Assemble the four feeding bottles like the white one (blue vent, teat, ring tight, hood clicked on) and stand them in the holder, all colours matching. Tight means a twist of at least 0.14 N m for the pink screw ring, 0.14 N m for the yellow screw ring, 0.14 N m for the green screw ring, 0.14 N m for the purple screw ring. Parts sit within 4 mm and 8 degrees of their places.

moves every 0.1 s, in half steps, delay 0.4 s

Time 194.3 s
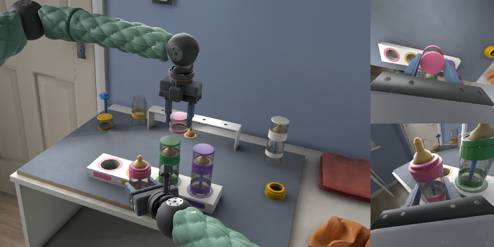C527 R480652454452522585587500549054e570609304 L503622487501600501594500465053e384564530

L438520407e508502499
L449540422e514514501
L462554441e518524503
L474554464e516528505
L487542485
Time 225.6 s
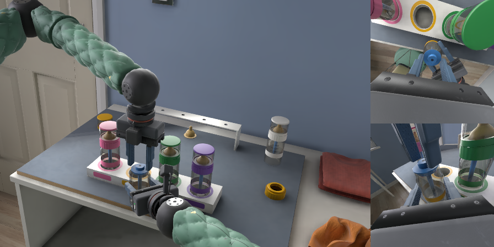C527 R480653454452522585587501549055e570609304 L481636451500600500594500465041e385563530

L537472607531500488500e488484497
L540492615533500488500e494494500
L538510615533500488500e498504502
L538520613533500486500e502512504
L536528613535500486500e504516506
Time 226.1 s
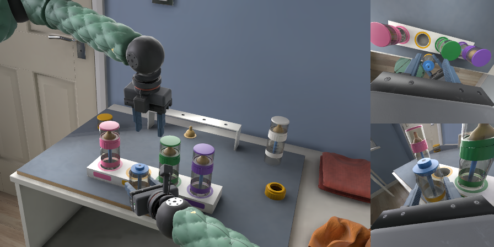C527 R480652454452522585587501549055e570609304 L487619468506599516594500465053e379552527

L536530611533500486500e508520507
L537534607533500486500e512524507
L537538607533500486500e516528507
L535548601531500488500e524536508
L532558592529500488500e528542508
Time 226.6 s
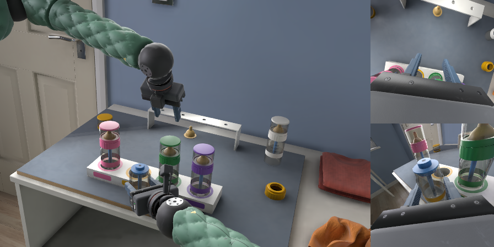C527 R480653454452522585587501549055e570609304 L497623497516589544594500465053e376552528

L528570586527502490500e530546508
L527576580525502490500
L521574566519500491500
L518574555515500493500
L513558539
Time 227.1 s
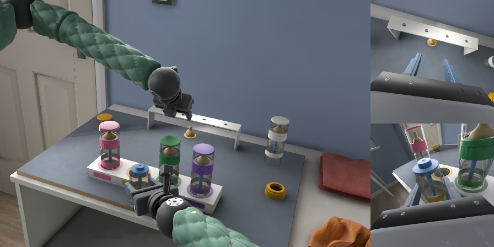C527 R480653454452522585587501549055e570609304 L506635524524572565594500466053e379558529

L510542529
L505520516
L501510510
hold
hold
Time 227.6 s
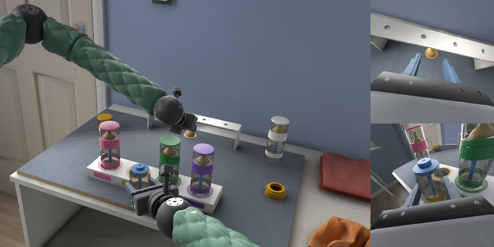C527 R480653454452522585587501549055e570609303 L512653539527562574594500465053e384569531

hold
L499508510
L502518522
L508528535
L509528537
L510524533
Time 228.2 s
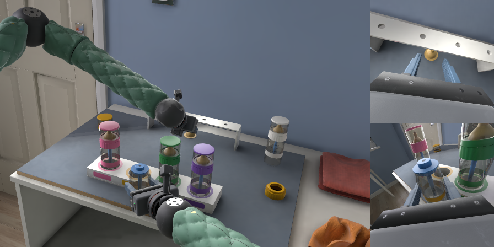C527 R480652454452522585587501549055e570609303 L512655541527562574594500465053e385571532

L506518523
L503510514
L500502506
L500498504
hold
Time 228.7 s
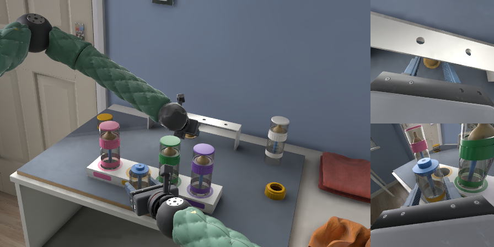C527 R480653454452522585587501549055e570609303 L515662549527562574594500465053e386575532

L498498500500500500476
hold
hold
hold
hold
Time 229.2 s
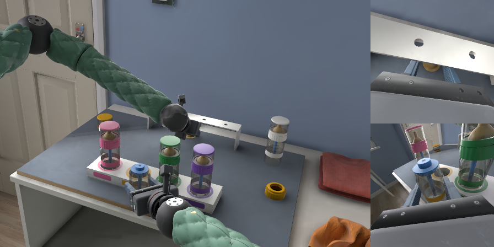C527 R480652454452522585587501549055e570609303 L516664551527562574594500465053e387577532

hold
L498496500500500500496
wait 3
L491494485
L486492471
L479492454
L478496446
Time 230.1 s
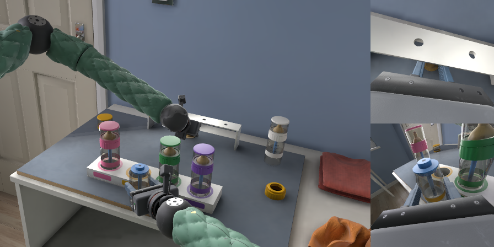C527 R480653454452522585587501549055e570609303 L516664550527562574594500465031e387577532

L479498452e510500497
L484502465e512502497
L489502479
L493502487500500500522
hold
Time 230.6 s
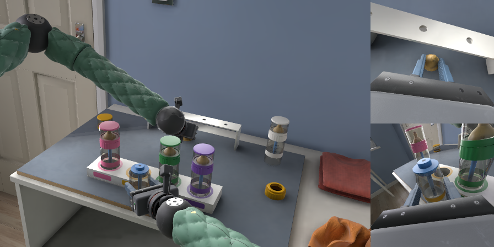C527 R480652454452522585587501549055e570609303 L512663542528562574594500465031e386576532

hold
hold
hold
hold
L498494498490500503500
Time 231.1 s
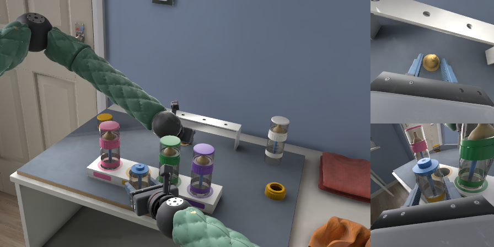C527 R480653454452522585587501549055e570609304 L510664537527562574594500465053e387575532

L498492498477500508500
L496490500465500514500
L496490500457500515500
L496486500453500517500
L498486498453500517500
L496490496453500517500
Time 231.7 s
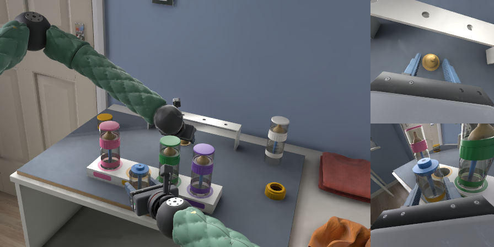C527 R480652454452522585587501549055e570609304 L510663536525570567594500465053e385574532

L496494496453500519500
L496494498455500517500
L496494496459500515500
L494496496467500512500
L496494498477500508500
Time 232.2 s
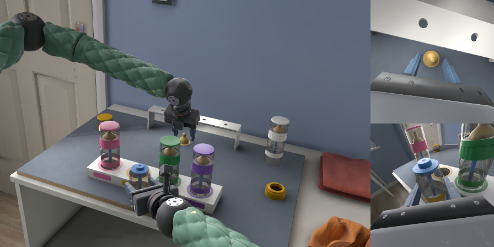C527 R480653454452522585587501549055e570609303 L510661536512594532594500465053e382575533

L498494500486500505500
L498498498492500503500
hold
hold
L496496500500500500500
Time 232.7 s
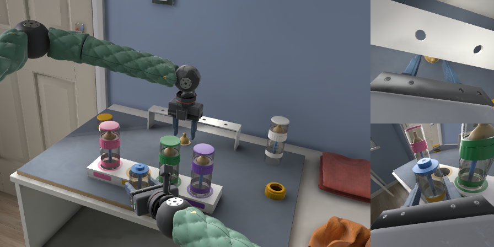C527 R480653454452522585587501549055e570609303 L510660535501600503594500465053e384581534

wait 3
L498496502
L500496504500500500460
L500496504500500500460
L498498502500500500460
L496498500500500500464
Le512504497
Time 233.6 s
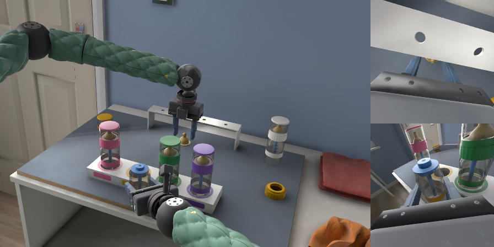C527 R480653454452522585587501549055e570609303 L510660536500600500594500465053e384582534

L498496500
hold
hold
L498498500500500500497
hold
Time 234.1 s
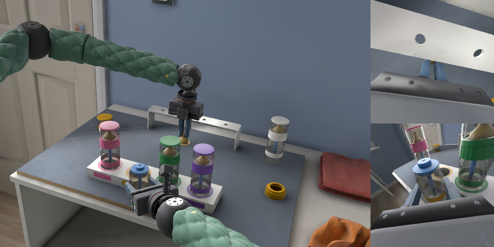C527 R480653454452522585587501549055e570609303 L510660536500600500594500465011e385582534

hold
L498474500
L496450500
L496416498
L495398490e503458490
L488392467
L478406442
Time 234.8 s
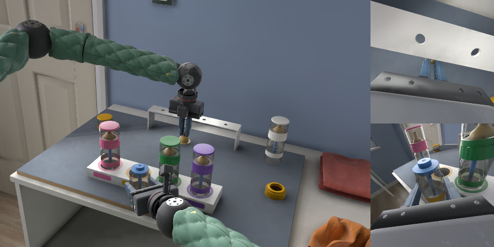C527 R480653454452522585587501549055e570609303 L510659536500600500594500465010e385581534

L468430420
L462448405
L463458399e488478497
L461460393e490474495
L461458395e494474494
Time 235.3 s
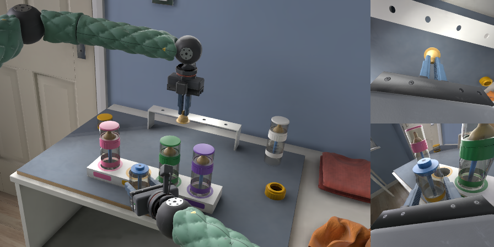C527 R480652454452522585587501549055e570609303 L507634527500600500594500465010e381569532

L461460397e501476492
L461458395e503476492
L461460393e507476490
L461468395e509478491
L459476391e513480489
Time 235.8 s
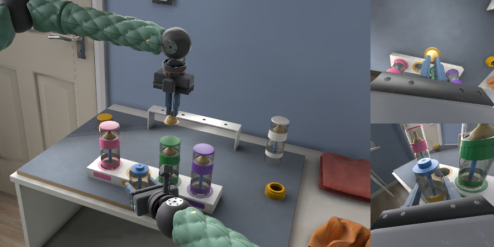C527 R480653454452522585587501549055e570609303 L498623501500600501594500465010e375561531

L461488393e519484489
L461502393e527490490
L463520399e531496492
L468530414e532504494
L476536442e528512498
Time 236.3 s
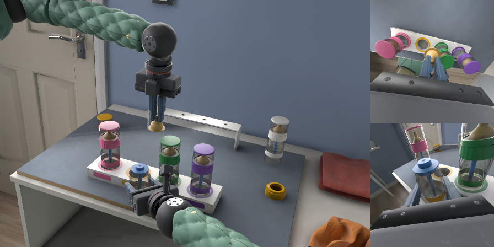C527 R480653454452522585587501549055e570609303 L488615473500600501594500465010e375552528

L484534467
L493524489
L496514496
hold
hold
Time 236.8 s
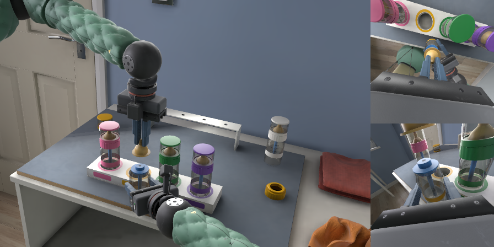C527 R480652454452522585587501549055e570609304 L481622452500600501594500465010e381550526

hold
L498512500
L498526502
L496532500
L496528500
L498518500
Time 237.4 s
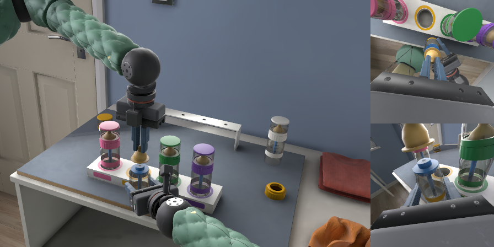C527 R480652454452522585587501549055e570609304 L481625451500600500594500465010e382551526

L498508500500500498540
L498500500500500498540
L496498500500500500540
L498498500500500500529
L498498500
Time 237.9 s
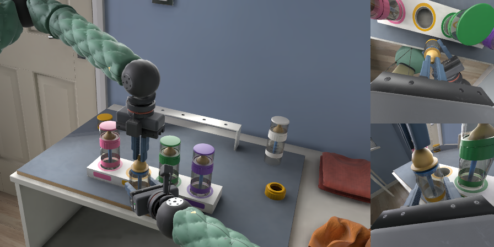C527 R480653454452522585587501549055e570609304 L481632451500600500594500465010e383555527

hold
hold
hold
hold
hold
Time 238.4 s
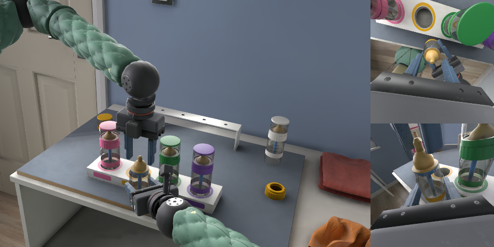C527 R480653454452522585587501549055e570609304 L481633451500600500594500465054e383556528

L502478500e504492494
L514456503500498500522e509482491
L548444507500496500500e529482484
L579448514500494500500e556488478
L601462517500492500500e572496473
L609474520500492500500e580504471
L613488520500492500500e586512468
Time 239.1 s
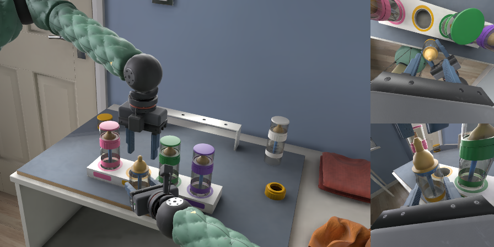C527 R480653454452522585587501549055e570609304 L482629451500600500594500466054e383553526

L611492520500490498500e587516466
L613496520500490498500e589522464
L611498520500492498500e589522460
L611504520502492498500
L613512520502490498500
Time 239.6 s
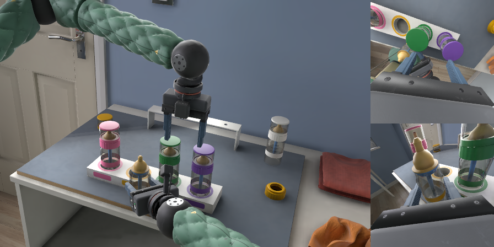C527 R480653454452522585587501549055e570609304 L511620456499600500596501473076e400551520

L605528517500492498500
L599546519500492498500
L591562518502492498500
L587572516502492498500e584560450
L585576514500494498500
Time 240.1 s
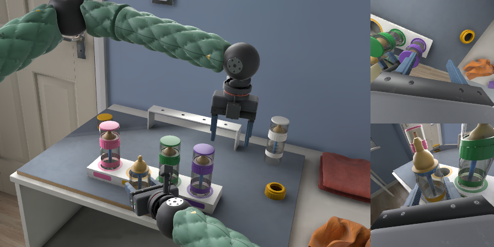C527 R480653454452522585587501549055e570609304 L541622462499600500598501481076e422555509

L583574514500494498500
L575576513502494498500
L563572512502494498500
L541562509
L520548505
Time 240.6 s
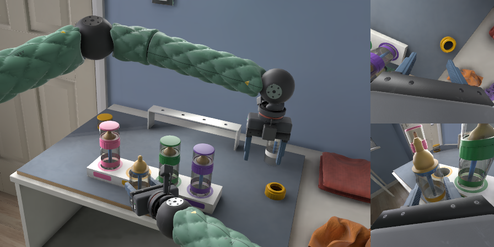C527 R480653454452522585587501549055e570609304 L565639466499600499599501487076e441567498

L504530502
L498512500
L496504500
hold
hold
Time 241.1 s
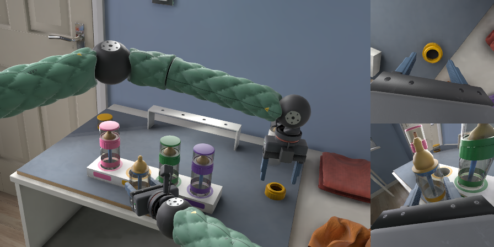C527 R480653454452522585587501549055e570608304 L578655469499600500600501491076e453580489

L498496500
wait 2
L496514500
L496530502
L498538502
L498532500
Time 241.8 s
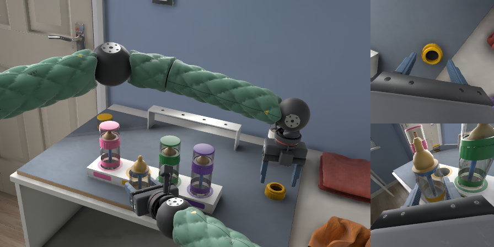C527 R480653454452522585587501549055e570609304 L578657469500600500600500491076e453582489

L498522498
L496510500
hold
L496498500
L498496500500500498476
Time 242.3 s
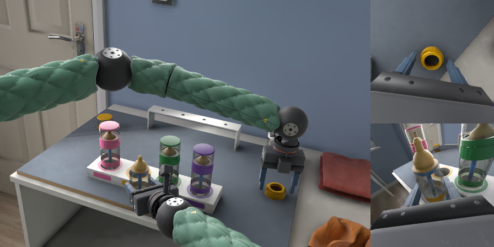C527 R480653454452522585587501549055e570609304 L578664469500600500600500491076e454586489

hold
L498496500500500500500
hold
hold
L496496500500500500494
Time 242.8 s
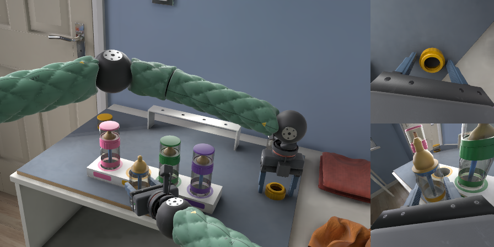C527 R480653454452522585587501549055e570609304 L578666469500600500600500491076e454587489

hold
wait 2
L494478500500498500500
L486454499500492500500
L464432496500474498500e483458513
L441418490500456500500e464446528
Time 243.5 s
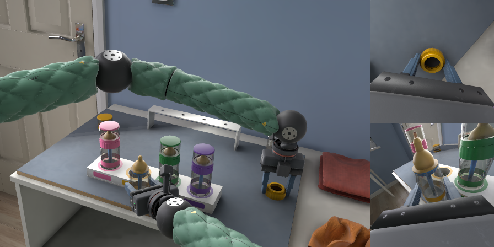C527 R480653454452522585587501549055e570609304 L578665469500600500600500491057e454587489

L425412487500444500500e456440533
L421414484498440500500e452440533
L419412486498438500500e450436529
L419412486498438502500e452438523
L417412486500436502500e446436520
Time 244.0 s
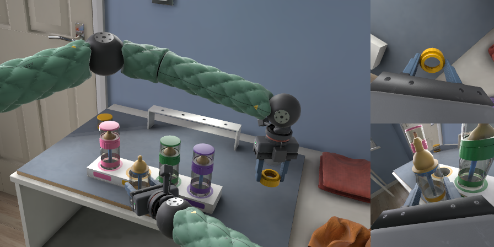C527 R480652454452522585587501549055e570608304 L569651467500600501599500513057e448576494

L415414484500436502500e447436516
L409422484500430500500e441436516
L401434483498424500500e435436516
L395460483498420502500
L387480482500414502500
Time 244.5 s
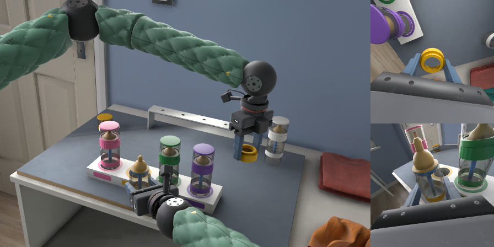C527 R480653454452522585587501549055e570609304 L549630463500600501577499564057e431556503

L385494480500412502500
L387498480500412500500e431448505
L385498480500412500500e430444499
L383496480500410500500e428444495
L387498480498414502500e430450493
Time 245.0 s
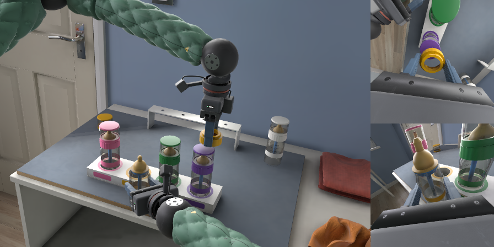C527 R480653454452522585587501549055e570609304 L523619459500600501517499599057e411537507

L393502483498418502500e437452490
L411512486500430502500
L427522489500444500500
L455530491500466500500
L476532496500482500500
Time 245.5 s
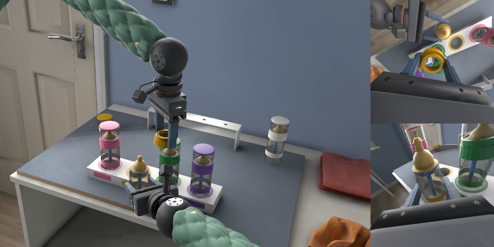C527 R479652454452522585587501549055e570609304 L494619453500600500443500582057e389521506

L490524499
L496512500
L496502500500500500500
hold
hold
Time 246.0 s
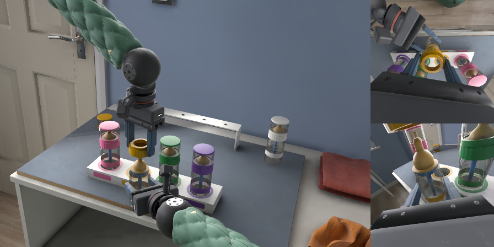C527 R480653454452522585587501549055e570609304 L481626451500600500417500556057e381514504

hold
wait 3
L498520498
L498540496
L498548498
L498538500e528518504
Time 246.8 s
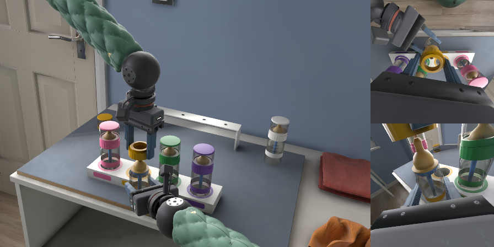C527 R480653454452522585587501549055e570609304 L481627451500600500417500556057e381515504

L496524500
L498512500
hold
hold
hold
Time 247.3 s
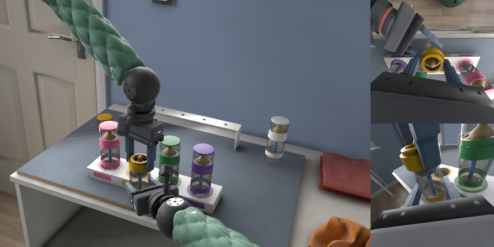C527 R480653454452522585587501549055e570609304 L481636451499600500417499556057e386518505

L498498502500480500500
L498500504500462500500
L496500502500452500500
L496500500500452500500
L496500498500452500500
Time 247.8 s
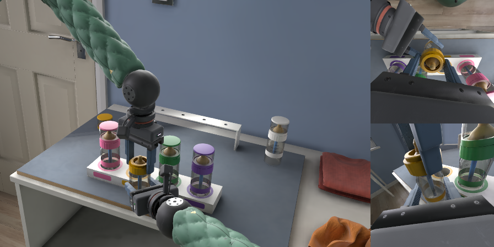C527 R480653454452522585587501549055e570609304 L481638451500600500417500555057e387518505

L498498496500452498500e516480473
L498498498500452500500
L500500498500452500500
L500500502500452500500e514508503
L500500502500452500500e509516513
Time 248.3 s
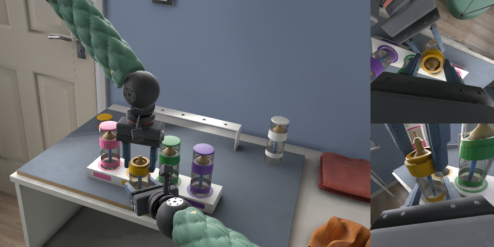C527 R480653454452522585587501549055e570609304 L481639451500600500401500516057e388513500

L498500504500452500500
L496500502500456500500
L496500498500472498500
L496502498
L498504500500498500500
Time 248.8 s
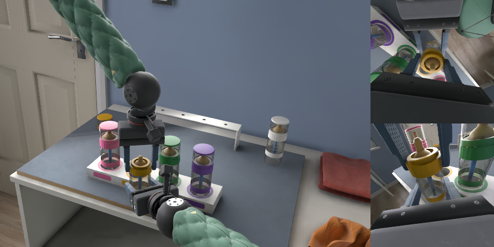C527 R480652454452522585587501549055e570609304 L481639451500600500403499476057e389510496

L498504502500504500500
L498500500500528500500
L496500500500558500500
L496500500500588500500
L496500500500608500500
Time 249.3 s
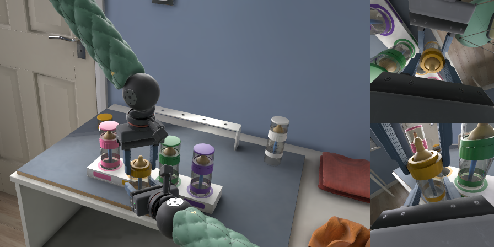C527 R480653454452522585587501549055e570609304 L481640451500600500410500456057e391507493

L496502500500618500500
L496500500500618500500e500566554
L496500500500618500500
L496500498500618500500e501562544
L496500500498618500500
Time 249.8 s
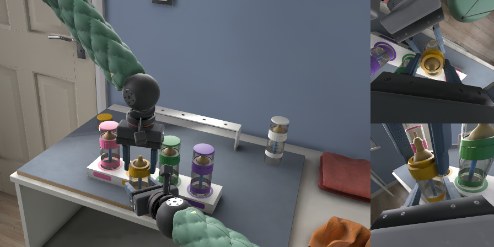C527 R480653454452522585587501549055e570609304 L481640451500600500403500523057e388516503

L496500500498618500500e501560536
L496500500500620500500
L498500500500618500500e506554528
L498500500498616500500
L498500500498616500500e502552526
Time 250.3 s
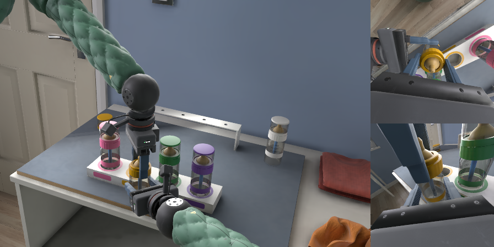C527 R480653454452522585587501549055e570609304 L481641451500600500472500596057e386531514

L496500500500618500500
L496500500500616500500e505546520
L498500500500618500500
L498500500500618500500e505544516
L498500500500620500500
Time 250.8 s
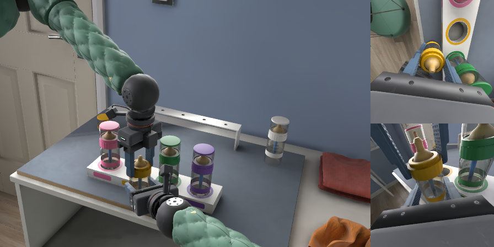C527 R480653454452522585587501549055e570609304 L481641451500600500570500572057e385543521

L498500500500620500500e505540514
L498500500500616500500
L498500500500616500500e507536511
L498500500500618500500
L498500500500616500500e505536510
